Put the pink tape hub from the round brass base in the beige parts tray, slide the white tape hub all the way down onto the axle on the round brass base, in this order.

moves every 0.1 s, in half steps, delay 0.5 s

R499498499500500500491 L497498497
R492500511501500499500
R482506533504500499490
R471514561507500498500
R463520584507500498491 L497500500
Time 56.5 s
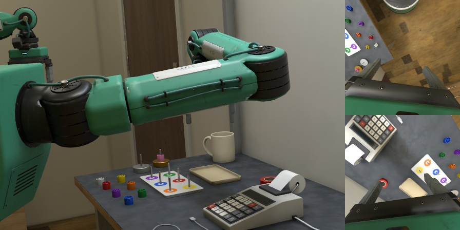C510 R522573636499600499403500526110e545532548 L389547691501600500403501525110e303508657

R457522597508500497500
R454524603508500497490
R454524603508500497500e465494594
R454524603508500497491e459496594
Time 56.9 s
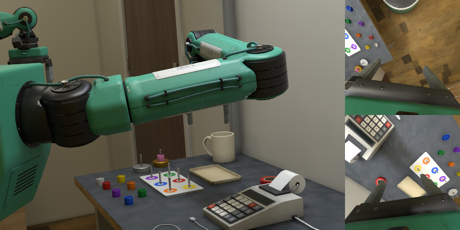C510 R519575643500600502403500526091e544531554 L389547691501600500403500525110e303508657

R454524603510500498500e454502597
R454526603510500498491e451508591
R455524604510500498500
R455524604508500497490
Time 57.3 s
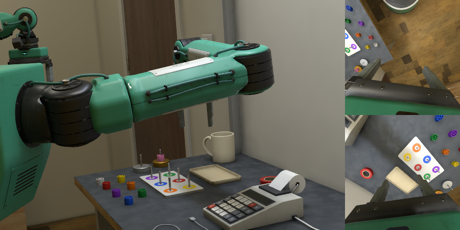C510 R511580661502600506403500526072e541531568 L389547691501600500403501525110e303508657

R455524604508500497500
R454526603508498497500
R457524603508498497500
R457524603508500497500
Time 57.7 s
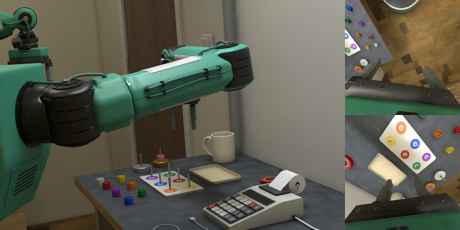C510 R502585683503599511403500526054e532531586 L389547691501600500403501525110e303508657

R458522601510500498500
R457524597510500498500
R465518583508500497500
R473514560508500497500
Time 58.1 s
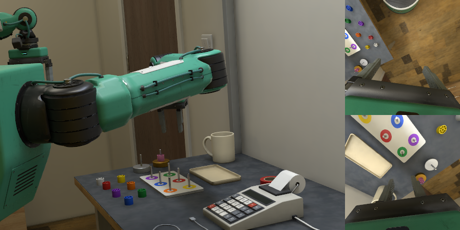C510 R492592708504599516403500525044e514535609 L389547691501600500403501525110e303508657

R487504534508500497500
R497500511
hold
hold
